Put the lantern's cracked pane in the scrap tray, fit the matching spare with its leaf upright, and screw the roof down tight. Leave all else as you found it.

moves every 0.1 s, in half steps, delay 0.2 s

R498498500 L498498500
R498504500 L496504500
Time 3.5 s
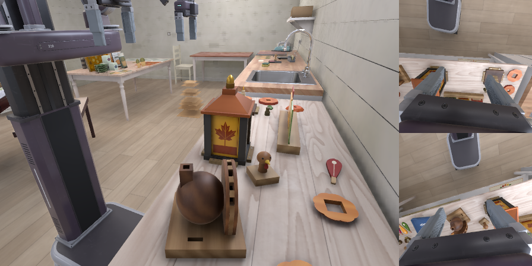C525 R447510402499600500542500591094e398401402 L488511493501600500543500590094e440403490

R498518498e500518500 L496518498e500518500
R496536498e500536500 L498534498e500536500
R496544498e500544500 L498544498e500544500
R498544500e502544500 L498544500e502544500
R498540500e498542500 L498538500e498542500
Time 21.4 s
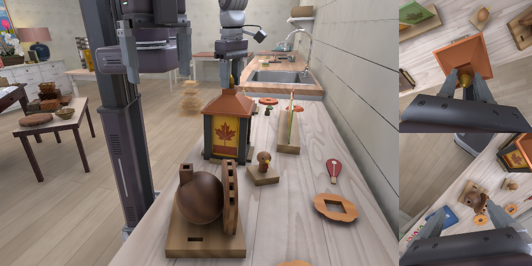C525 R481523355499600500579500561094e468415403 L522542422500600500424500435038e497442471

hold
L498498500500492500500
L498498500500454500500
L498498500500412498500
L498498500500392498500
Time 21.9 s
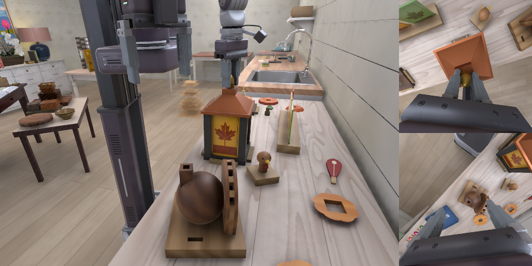C525 R481523355499600500579500561094e468415403 L522542422500600500426500433026e497442471

L498498500500388498500
L498498500500388498500
L498498500500390498500
L498498500500390500500
L498498500500388500500
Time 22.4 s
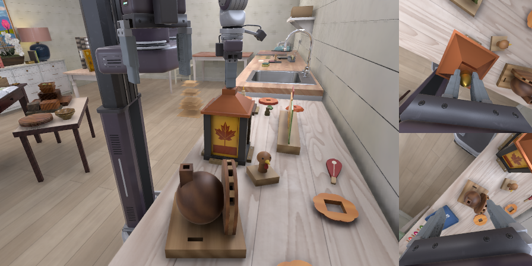C525 R481523355499600500579500561094e468415403 L522542422500600500520500402026e497442472

L498498500500388500500
L498498500500388500500
L498498500500388500500
L498498500500388500500
L498498500500388498500
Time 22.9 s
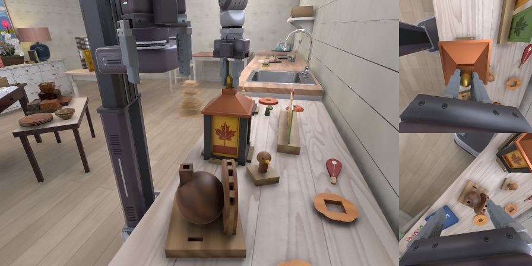C525 R481523355499600500579500561094e468415403 L522542422500600500595500468026e497442472

L498498500500388498500
L498498500500388498500
L498498500500388500500
L498498500500388500500
L498498500500388498500
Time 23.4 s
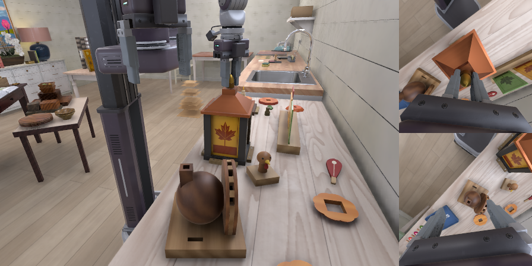C525 R481523355499600500579500561094e468415403 L522542422500600500576500565026e497442472

L498498500502388498500
L498498500502390500500
L498498500500390500500
L498498500500388500500
L498498500500388500500
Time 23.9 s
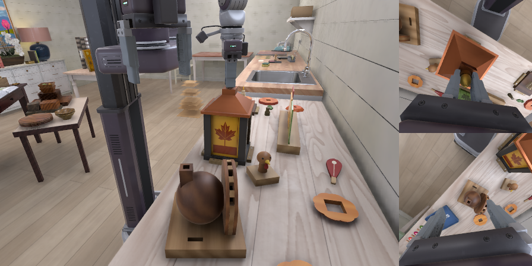C525 R481523355499600500579500561094e468415403 L522542422500600500492500600026e497442472

L498498500500390498500
L498498500502390498500
L498498500500388500500
L498498500500388500500
L498498500500396498500
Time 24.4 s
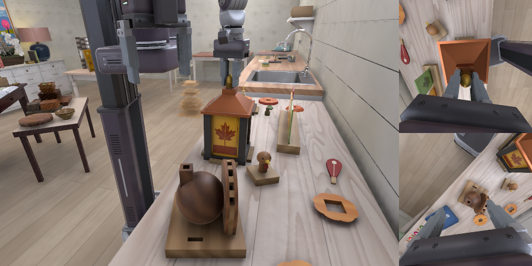C525 R481523355499600500579500561094e468415403 L522542422500600501406500535026e497442472

L498498500500434498500
hold
hold
hold
L498498502500500500500
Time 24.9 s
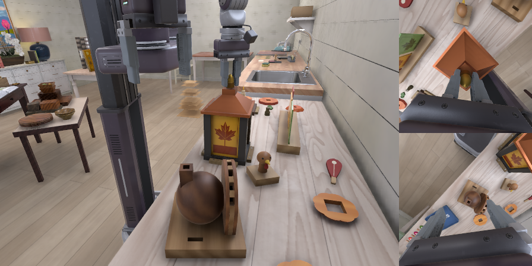C525 R481523355499600500579500561094e468415403 L522542422500600500403500475026e497442472

hold
hold
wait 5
L498498502500500500512
hold
hold
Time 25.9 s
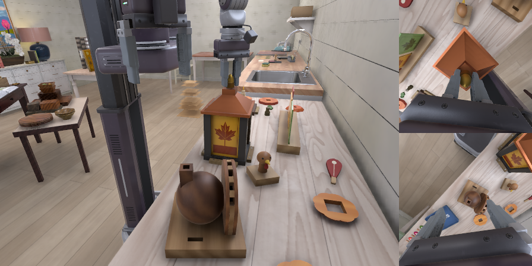C525 R481523355499600500579500561094e468415403 L522542422500600500403500475038e497442472

hold
L500498502500510500500
L500498502498550500500
L498498502498590500500
L498498502500606500500
L498498502500610500500
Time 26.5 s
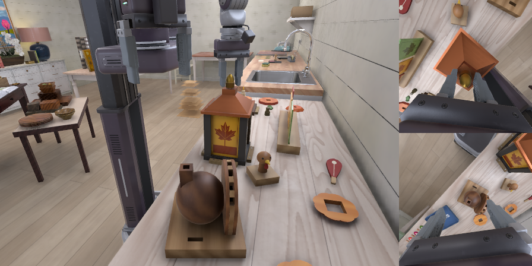C525 R481523355499600500579500561094e468415403 L522542422500600500400500500038e497442472

L498500502500612500500
L500500502500610502500
L500498502500610502500
L500498502498610502500
L498498502498610500500
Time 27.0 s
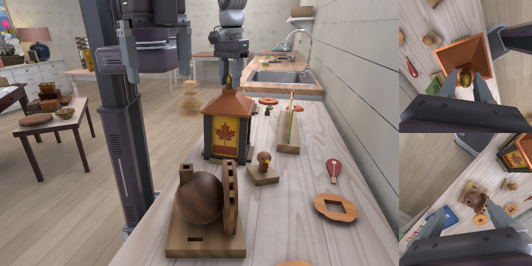C525 R481523355500600500579500561094e468415403 L522542422500600501450500586038e497442472

L498498502500610500500
L498498502500610500500
L500498502500608502500
L500498502500608502500
L498500502500610500500
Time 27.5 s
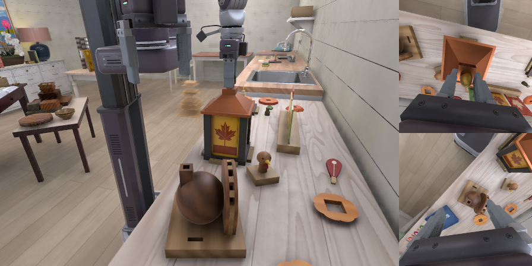C525 R481523355500600500579500561094e468415403 L522542422500600500540500592038e497442472

L498500504500612500500
L498498502500610500500
L500498502498610500500
L500498502498610502500
L498498502500610502500
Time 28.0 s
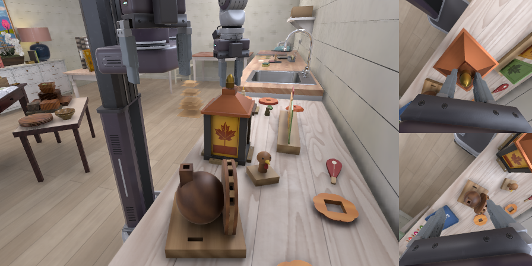C525 R481523355500600500579500561094e468415403 L522542422500600500600500503038e497442472

L498498502500610500500
L498498502500610500500
L498498502500610500500
L500498502498610500500
L500498502498610500500
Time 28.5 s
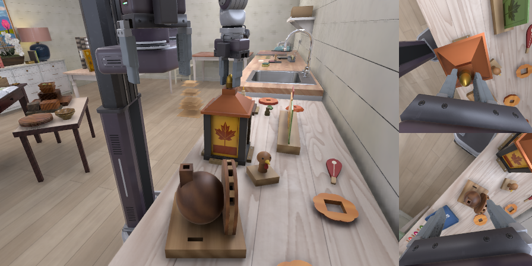C525 R481523355500600500579500561094e468415403 L522542422500600500553500415038e497443472

L498500504500610500500
L498500502500610500500
L500498502500610500500
L500498502500600502500
L498498502500560502500
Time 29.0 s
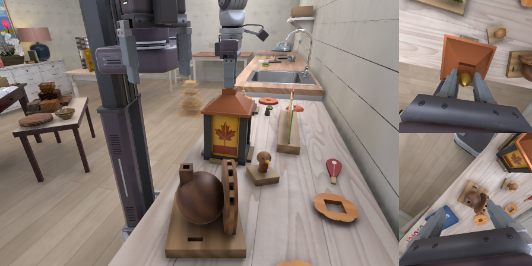C525 R481523355500600500579500561094e468415403 L522542422500600500454500411038e497443472

L498498502498520500500
hold
L498498504500500500462
hold
hold
